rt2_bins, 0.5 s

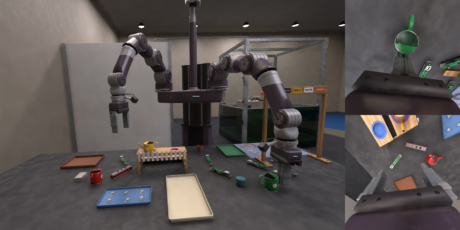R 514 -202 197, -1 1 -100, 98 20 -1, 94. L 468 470 30, 1 1 -100, -93 -37 -1, 5. Base. Camera 1123 322 352, -91 -38 -13, -38 92 -3

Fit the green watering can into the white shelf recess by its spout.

0 128 128 128 128 128 128 0 128 127 132 128 128 128 255 128 128 128
